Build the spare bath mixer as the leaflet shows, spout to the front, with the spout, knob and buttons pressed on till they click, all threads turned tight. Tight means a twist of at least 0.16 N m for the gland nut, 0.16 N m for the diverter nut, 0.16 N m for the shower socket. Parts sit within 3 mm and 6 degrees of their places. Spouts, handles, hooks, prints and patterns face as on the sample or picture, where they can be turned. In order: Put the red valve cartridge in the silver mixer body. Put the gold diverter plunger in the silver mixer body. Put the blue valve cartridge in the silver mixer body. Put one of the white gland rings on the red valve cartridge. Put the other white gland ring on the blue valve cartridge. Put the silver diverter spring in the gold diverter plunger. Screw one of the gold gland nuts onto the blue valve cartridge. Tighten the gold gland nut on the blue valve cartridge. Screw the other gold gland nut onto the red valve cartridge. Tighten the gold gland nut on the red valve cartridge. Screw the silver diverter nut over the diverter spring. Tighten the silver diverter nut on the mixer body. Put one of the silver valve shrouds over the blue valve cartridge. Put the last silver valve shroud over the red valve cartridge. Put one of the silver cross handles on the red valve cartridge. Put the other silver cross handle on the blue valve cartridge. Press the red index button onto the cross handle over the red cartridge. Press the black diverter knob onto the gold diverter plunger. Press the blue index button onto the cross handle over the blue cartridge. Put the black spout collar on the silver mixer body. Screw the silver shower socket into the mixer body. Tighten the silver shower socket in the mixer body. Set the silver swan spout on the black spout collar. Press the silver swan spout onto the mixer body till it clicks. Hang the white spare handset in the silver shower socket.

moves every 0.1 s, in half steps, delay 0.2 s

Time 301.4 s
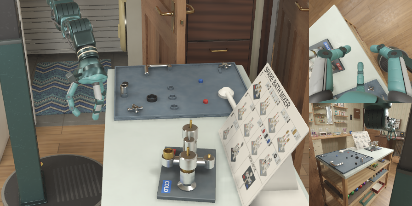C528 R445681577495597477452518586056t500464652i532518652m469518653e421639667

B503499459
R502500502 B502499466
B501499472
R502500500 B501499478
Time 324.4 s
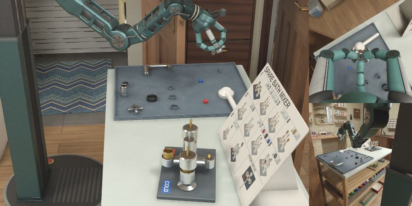C528 R559684702549585482424531443017t500483636i514508637m485509637e468679722

R498498498 B494500470
B493500463
R500498498 B492500457
R500500498 B490500450
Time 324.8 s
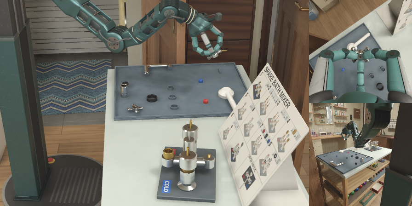C528 R552684687547585477419531450017t500483636i514508637m485509637e463679714

B489501444
B488501438
R498498498 B487501434
R498498499 B486501430
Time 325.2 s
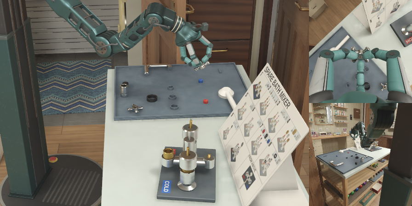C528 R538684663543585471413531461017t500483636i514508637m485509637e455679705

B485501426
B485501423
B484501420
B484501417
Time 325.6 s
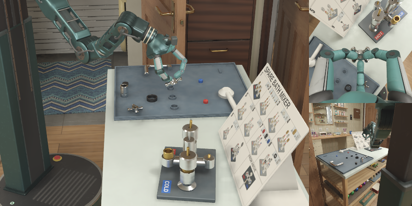C528 R507684628535585461406531484017t500483636i514508637m485509637e434679688

B483501415
B483502414
B483502415
B484502417
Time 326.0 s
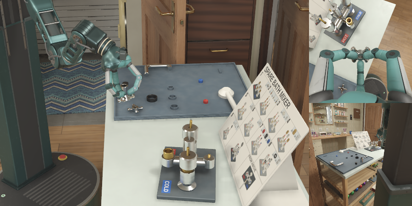C528 R466684602524585454405531508017t500483636i514508637m485509637e410679677

B484502419
B485502421
B485502423
B485502426
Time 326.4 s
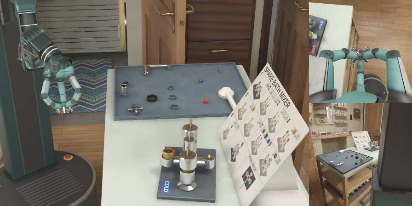C528 R421684586512585449410531531017t500483636i514508637m485509637e386679673

B486501430
B487501436
B488501439
B489501445
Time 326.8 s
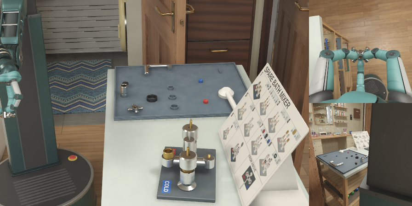C528 R379683582501585448419531549017t500483636i514508637m485509637e364679674

R502500501 B491501451
B492501457
B493501463
R504500499 B494501470
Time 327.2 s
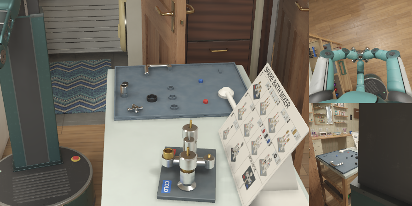C528 R351684584493585448427531561017t500483636i514508637m485509637e349679678

B496501479
B498501486
R504500499 B499501492
B503501497
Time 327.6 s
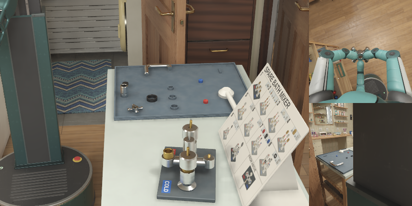C528 R338684587490585449431531566017t500483636i514508637m485509637e342679680

B511501500
B521501499
B532501496
B541500493
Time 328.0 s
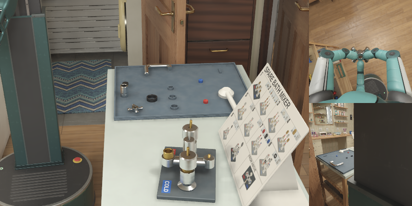C528 R340683583490585448431532565017t500483636i514508637m485509637e344679676

B548500492
B555500493
B561499495
B565499495
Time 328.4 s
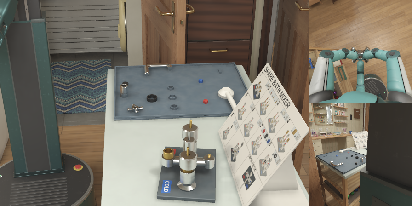C528 R344684563490585449431531565017t500483636i514508637m485509637e348679656

B567499496
B569499497
B568499497
R500498502 B567499498
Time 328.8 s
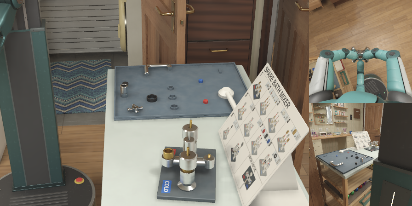C528 R348684534490585449431531566017t500483636i514508637m485509637e352679628

B563499499
B558499500
B551499500
B543499501
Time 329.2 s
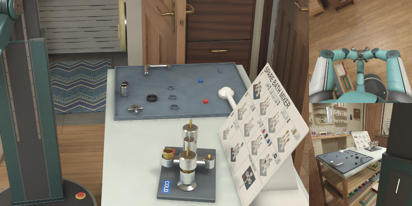C528 R351684510489585449432531566017t500483636i514508637m485509637e356679607

B535499501
B526499502
B516499502
B506499503
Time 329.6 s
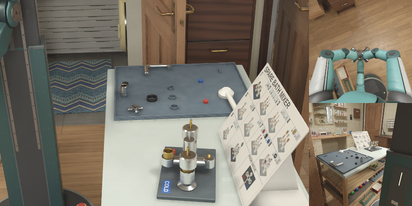C528 R354684492489585449432531566017t500483636i514508637m485509637e359679586

B501499506
B500499512
B501499520
B502499527
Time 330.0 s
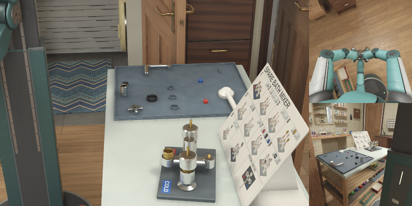C528 R357683491490585449431531565017t500483636i514508637m485509637e361679584

R503502496 B503499534
B503499541
R503498503 B504499548
B504499554
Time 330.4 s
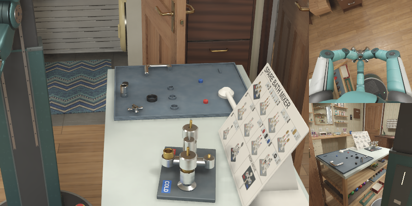C528 R373684489494585448426531559017t500483636i514508637m485509637e367679583

B505499560
R503500499 B505500565
B506500571
B506500575
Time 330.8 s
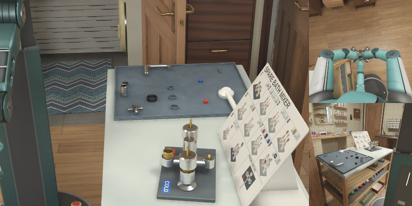C528 R403684490503585448417531546017t500483636i514508637m485509637e382679582

B506500578
B506500581
B507500584
B507500585
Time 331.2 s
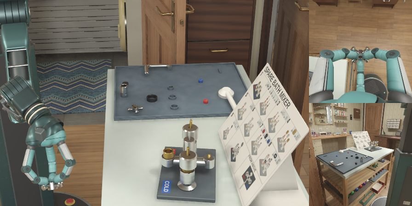C528 R449684502516585450408531524017t500483636i514508637m485509637e407679585

R502500501 B507500587
B507500587
B507500587
Rt500504498i491494494m509496495 B507500586
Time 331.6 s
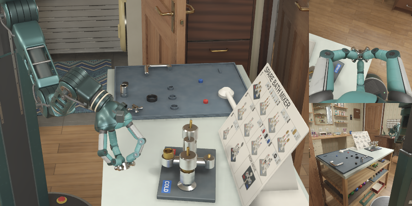C528 R491684524528585456405531500017t500483636i514508637m485509637e429679595

B507500583
B507500580
B507500577
B506500573
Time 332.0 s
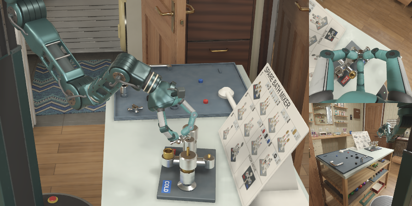C528 R521684551537585463407531480017t500483637i514508637m485509637e443679605

B505499568
R497498499 B505499563
B505499557
B505499552
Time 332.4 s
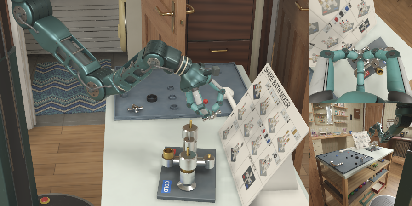C528 R543684583544585471413531461017t500483637i514508637m485509637e457679620

B504499545
B504499538
R498498498 B503499530
B502499523
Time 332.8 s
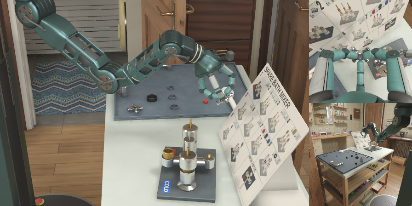C528 R556684610548585479421531448017t500483637i514508637m485509637e465679635

B501499515
R500498498 B501499506
hold
R500500498
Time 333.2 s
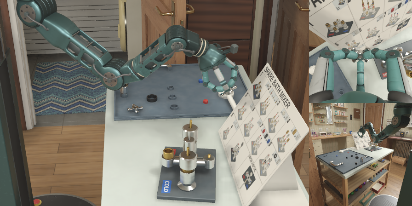C528 R559683619549585481424531444017t500483637i514508637m485509637e467679639

hold
hold
hold
R486502488504506506500 B500500500
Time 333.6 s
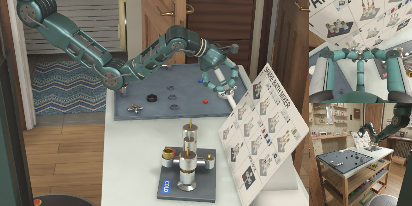C528 R559684618549585481423531444017t500483637i514508637m485509637e467679638

R469504475508510512500
R451506458513516520500
R436510446517522525500
R430510442519524529500
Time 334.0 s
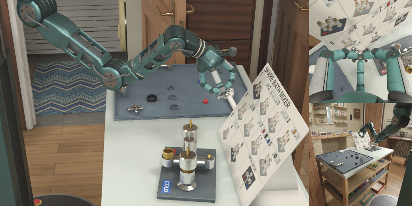C528 R553685613540590483417527451017t500483637i514508637m485509637e467678635

R428510442519526529500
R430510442519526531500
R434512446519524529500
R449508456515522526500
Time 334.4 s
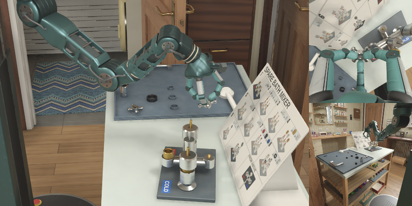C528 R537688601517598491405514471017t500483637i514508637m485509637e465674627

R465510469513518522500
R482512485508510514500
R494516496504504506500
R500512502500502502500
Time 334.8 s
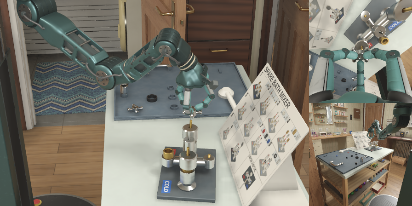C528 R528690594501600500401501484017t500483637i514508637m485509637e465670622

R500506502
hold
R500500500
hold
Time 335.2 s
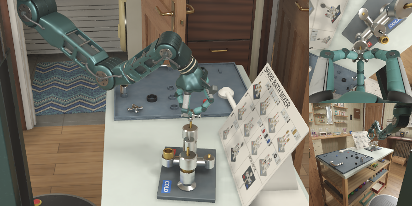C528 R528692594500600500401500485017t500483637i514508637m485509637e464670622

hold
R498506500500504500500
R496512498500506502500i492494494m509496494
R498514498500504502500
R500514500500502500500
R500510500
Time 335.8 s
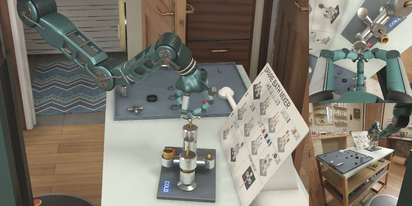C528 R527694594499600500401499487017t500483637i514508637m485509637e464672622

hold
hold
R502506500
R504506502
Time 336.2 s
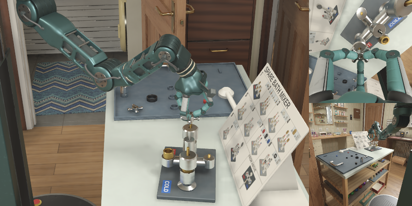C528 R527694594500600500401500488017t500483636i515508637m485509637e464672622

hold
R500504504
Ri492494493
R498506504
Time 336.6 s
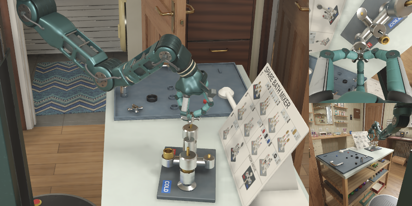C528 R528694594500600500401500488017t500483637i515508637m485509637e464672623

R496504502
R496504498
R498504496
R500504494
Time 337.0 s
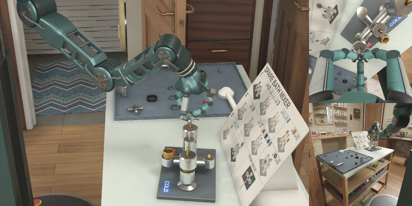C528 R527694594500600500401500488017t500483636i515508637m485509637e464672623

R502504494
R504504496
R506504498
R506504500
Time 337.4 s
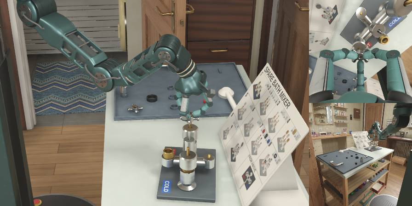C528 R527694593500600500401500488017t500483637i515508637m485509637e464672622

R506506502
R504506504
R500504506
R498506504
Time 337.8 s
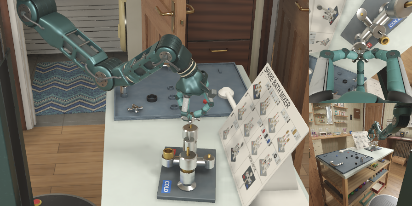C528 R528694593500600500401500488017t500483637i515508637m485509637e464671622

R498506502
R496508500
hold
hold
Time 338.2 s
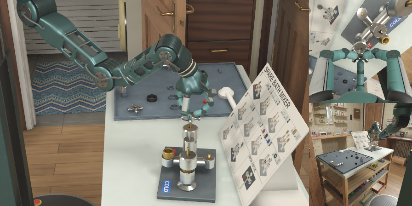C528 R528694594500600500401500488017t500483637i515508637m485509637e464672623

hold
R500498500
R500488500
R502484498
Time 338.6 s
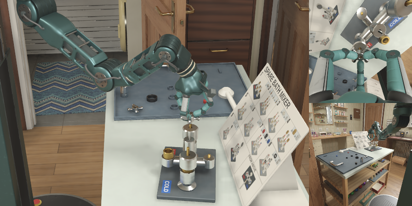C528 R527694594500600500401500488017t500483636i515508637m485509637e464672623

R500488500
hold
hold
hold
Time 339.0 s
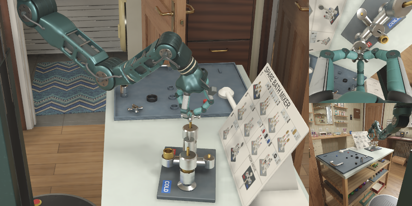C528 R527692594499600500401499488017t500483637i515508637m485509637e464671622

R500506500i492494494m509496494
R498512502500498500500
R498516502
R500514500
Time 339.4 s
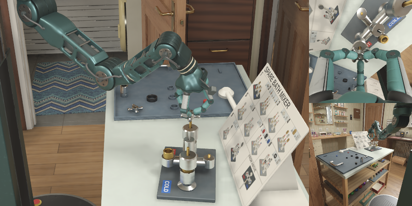C528 R527693594499600500401499488017t500483637i515508637m485509637e464671622

R500508500
hold
hold
R502506500
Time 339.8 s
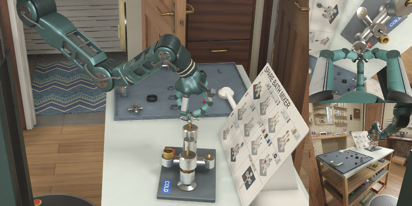C528 R527694594500600500401500487017t500483636i515508637m485509637e464672623

hold
R502504502
R502504504
R500506504
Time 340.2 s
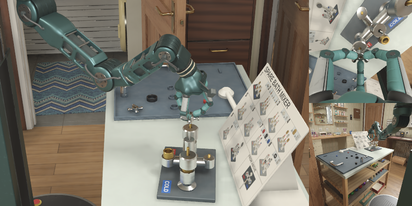C528 R527694594500600500401500487017t500483636i515508637m485509636e464672623

R498506502
R496506500
R496506498
R496506496
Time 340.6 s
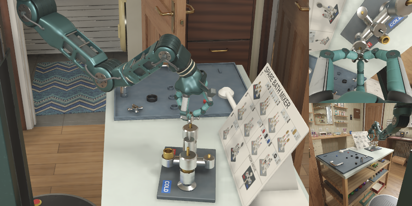C528 R527694594500600500401500487017t500483636i515508637m485509637e464672623

R498504496
R502504496i492494494m509496495
R504504496
R506504498i492494494m509496495
